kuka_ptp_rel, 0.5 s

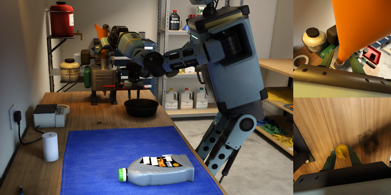R joints 52 31 -44 99 45 -103 -57, 456 -215 799, -1 -1 -100, -98 -18 1, 40. L joints 86 -12 -44 64 39 -63 2, 636 -185 1100, 51 -64 -57, -78 -63 0, 50. Torso joints 463. Base. Camera 413 1581 1353, -2 -96 -29, -100 1 2

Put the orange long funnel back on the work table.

R: GRIP(0.5)
L: GRIP(42.1)
